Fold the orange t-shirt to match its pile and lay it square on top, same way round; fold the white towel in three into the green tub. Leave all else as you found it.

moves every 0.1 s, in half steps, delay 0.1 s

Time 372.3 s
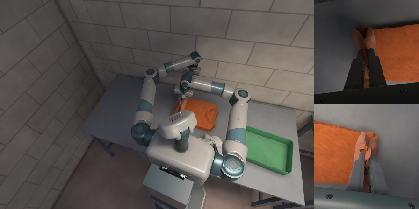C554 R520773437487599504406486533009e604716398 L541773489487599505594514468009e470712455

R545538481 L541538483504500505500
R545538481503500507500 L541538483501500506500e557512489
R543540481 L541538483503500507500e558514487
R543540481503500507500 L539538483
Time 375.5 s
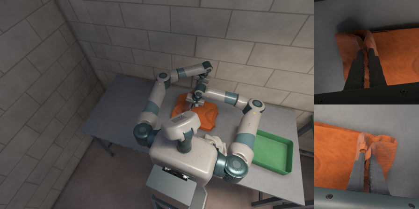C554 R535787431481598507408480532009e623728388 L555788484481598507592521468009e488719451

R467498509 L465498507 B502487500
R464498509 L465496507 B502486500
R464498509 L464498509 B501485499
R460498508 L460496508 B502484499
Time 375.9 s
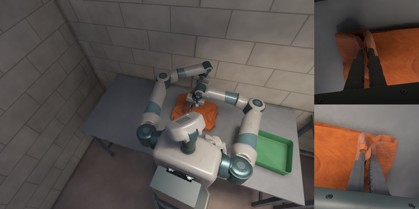C554 R536788431481598507408480532009e624728389 L555788484481598507592520468009e488719450

R459498510 L459496510 B502483500
R456498511 L458498512e471496507 B502483500
R455498512 L456500513499500502500 B502483500
R455498512 L455498512 B503483500
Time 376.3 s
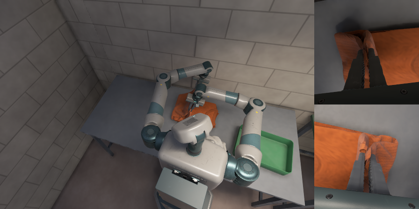C554 R536788431481598507408480532009e625728390 L556788484481598507592520468009e489719449

R455498512 L453498511 B503482500
R455498512 L453498511 B502482500
R456496511 L456496511 B502483499
R456496511 L457496509 B502483499
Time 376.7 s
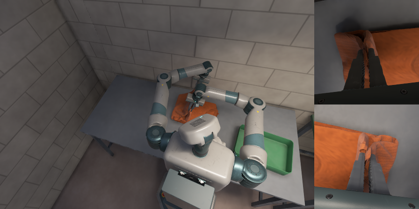C554 R536788431481598507408480532009e625728390 L556788484480598507592521468009e490719448

R456496511 L456496511 B502484500
R459498510 L458498512 B502484500
R461498510 L460498511 B502485500
R464498509 L464498509 B502486500
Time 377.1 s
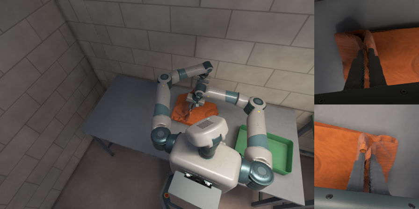C554 R536787431481598507408480533009e625727391 L556788484480598507592521468009e490719447

R468498507 L468496507 B501488500
R468496507 L469496505 B501489500
R471498507 L472496505 B501490500
R475496504 L475496504 B502491500
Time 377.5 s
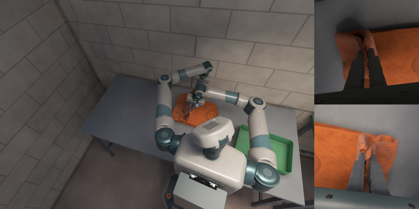C554 R535787431481598507408480532009e625727391 L555787484480598507592521468009e490719445

R480498503 L480498503 B501492499
R486498502 L485498504 B501494500
R489498502 L489498502 B500495500
L490496500
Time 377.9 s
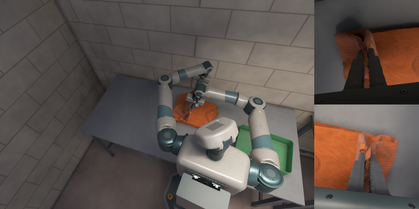C554 R535788431481598507408480533009e625727390 L555788484480598507592521467009e491719445

R494498498
hold
hold
hold
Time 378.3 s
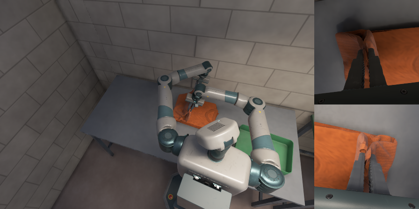C554 R535788431481598507408480533009e624727390 L555788485480598507592521467009e490719444

hold
hold
R506500495 L503500495
R510504492 L509504494
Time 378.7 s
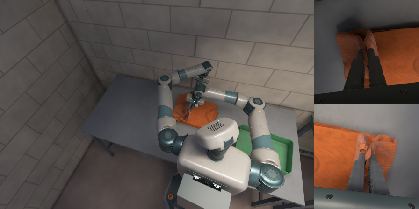C554 R535788431481598507408480533009e625727390 L555788485480598507592521468009e490719444

R519510491500500503500 L517510490500500503500
R526516487502500504500 L525516488502500504500
R536524484501500506500 L533522484
R541528480501498506500 L537526482504500505500
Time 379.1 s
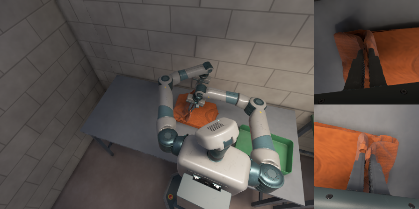C554 R537789430480598507408478532009e629729389 L557790484479598507592522468009e494721444

R543532481501498506500 L540530482504500505500
R543534481501498506500 L540534482503498507500
R543536481501500506500 L540536482
R541536480501500506500 L540536482501500506500
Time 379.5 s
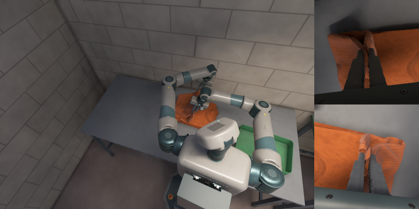C554 R544795428477597508408475532009e637733386 L564795481476597508592525468009e501724444

R541536480503500507500 L539536483504500505500
R540536482 L537536482504500505500
R540538482503498507500 L537538482504500505500
R539540483503500507500 L536538484503500507500
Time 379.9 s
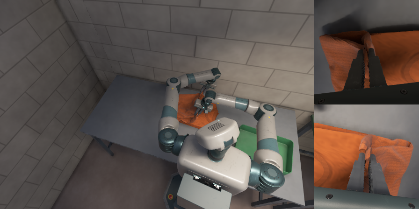C554 R550800426474596509409473531009e644738382 L569800479474596509591527469009e507727443

R538542485503500507500 L535540485503500507500
R536544484503500507500 L535542485504500508500
R536544484503500507500 L533544484504500508500
R533544484504500508500 L533544484504500508500e560522481
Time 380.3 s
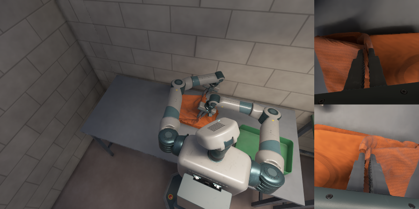C554 R556808423470595510410469531009e651744377 L574808477470595510590532469009e515731441

R535544485504500508500 L532542486503500507497
R532544486504500508500 L531544487503500507497
R529542486503500507500 L529542486503500507497
R525538488501500506500 L524538487504500505497
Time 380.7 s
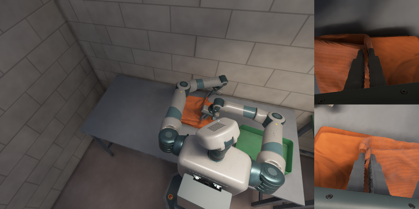C554 R560814422467594512411465530009e657749371 L579814475467594511589535470009e523734438

R519532491501500506500 L519530491504500505497
R515524493 L513522492503500502497
L506512495502500501497
L502506497500500500497
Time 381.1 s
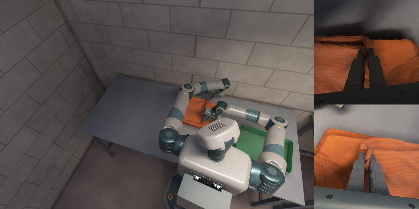C554 R564819421465593512412463530009e660752368 L582819474465593512588537470009e528737436

L501500498500500500497
L500498497500500500497
hold
hold
